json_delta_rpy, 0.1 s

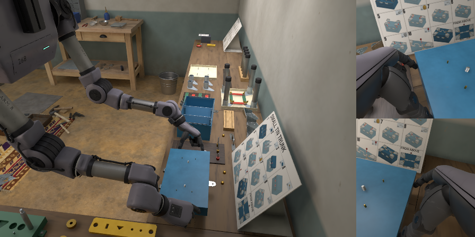R 587 -165 878, 5 45 -89, 100 -9 1, 68, tips 15 -12 122, 25 98 126, 5 44 74, -11 40 66, -27 38 60. L 585 162 878, 5 -45 -89, -99 -10 0, 69, tips 14 13 122, 25 -98 126, 5 -44 75, -11 -40 66, -27 -37 60. Base. Camera 639 -700 1623, -11 83 -55, 99 14 0

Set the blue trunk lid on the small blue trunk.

{"right": {"position": {"x": -0.1, "y": -0.4, "z": 13.8}, "grip": 0.56}, "left": {"position": {"x": 0.0, "y": 0.0, "z": 13.9}, "grip": 0.57}}
